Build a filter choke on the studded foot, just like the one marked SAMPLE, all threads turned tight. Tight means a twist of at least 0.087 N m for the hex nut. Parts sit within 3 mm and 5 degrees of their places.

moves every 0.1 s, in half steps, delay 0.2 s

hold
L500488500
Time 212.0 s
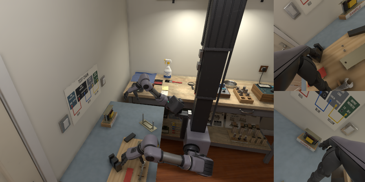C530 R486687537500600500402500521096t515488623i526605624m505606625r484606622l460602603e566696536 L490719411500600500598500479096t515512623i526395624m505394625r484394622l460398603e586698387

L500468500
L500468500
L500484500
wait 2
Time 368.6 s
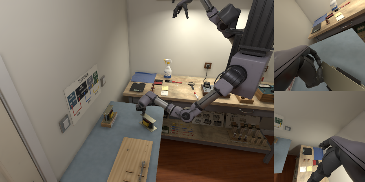C530 R585533598500600500426500567096t515488623i526605624m505606625r484606622l460602603e654542556 L508717525501600500552499415006t516469609i522441610m505455565r488458557l472460552e589678465

L502500499499382503500i500499500m500500505r500501505
L502500496498384501500m500501505r500500504l500500503
L502500499497384499500r500500502l500500502
L502500499496384500500
L503500501496386500500
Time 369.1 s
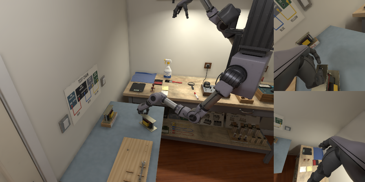C530 R585533598500600500426500567096t515488623i526605624m505606625r484606622l460602603e654542556 L508717524501600502600499493008t516470609i522438610m505456573r489460565l473462558e601683482

L505500501496382500500
L504498502497382499500
L504498502497390499500
L502496499496430500500
hold
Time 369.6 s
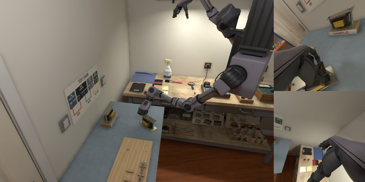C530 R585533598500600500426500567096t515488623i526605624m505606625r484606622l460602603e654542556 L509717524499600502549499587008t516470609i522438610m505456574r489460566l473462559e591668502

hold
L503500501499500498500
Lt500498500i500502500
Lt500495500i500505500
L499500498500504500500i500505500
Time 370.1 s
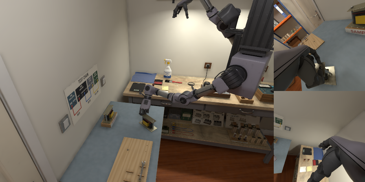C530 R585533598500600500426500567096t515488623i526605624m505606625r484606622l460602603e654542556 L510717524499600500538500592008t516470609i522438610m505456574r489460566l473462559e589665505

L499500498500506500500t500496500i500505500
L500502500500506500500t500497500i500506500
L500500500500506500500t500502500i500505500
L500500500500510500500i500506499
L500502500500520500500t501497498i500504497
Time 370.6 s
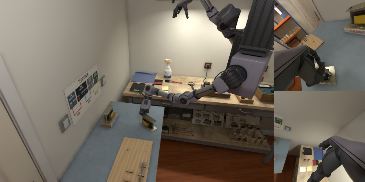C530 R585533598500600500426500567096t515488623i526605624m505606625r484606622l460602603e654542556 L509717524499600500542501591000t515465609i522445611m505456574r489460566l473462559e590666504

L501502502500538500500m500500498r500500498l500500498
L499502503502568499500t501493498i500505497m500500497r500500497
L498502501502598499500m500500497l500500497
L497502499500614500500i500507496m500500497r500500497
L497502499500616500500t501493497i499508496m500500497l500500498
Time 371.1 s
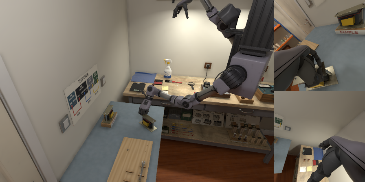C530 R585533598500600500426500567096t515488623i526605624m505606625r484606622l460602603e654542556 L509717524500600500573500569000t515465608i522446610m505456572r489460563l473462558e598676495

L498502501501618502500i499508495m500500497r500499497l500499498
L498502501501618502500t501492496i499509495m500500497
L499502503501618502500
L499502503500618500500t502490495i499510494m500500497r500499498l500499498
L499502503502614499500
